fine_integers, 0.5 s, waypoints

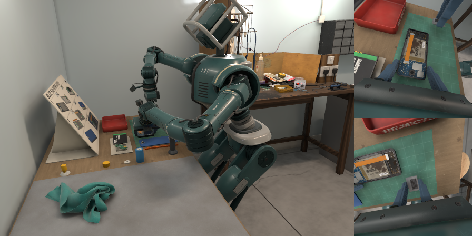R 334 -160 47, 0 0 -100, 2 -100 0, 28. L 389 5 18, 1 -71 -70, -100 -2 0, 73. Base. Camera 499 1144 480, -21 -92 -33, -97 24 -4
33408,-16020,4735,-31365,-342,-50,2781,38941,546,1751,17709,-17463,7425,7339,0,0,0

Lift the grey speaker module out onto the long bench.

30866,-18429,1534,-31374,-201,108,0,38933,593,1410,17751,-17546,7393,6348,-3,11,2
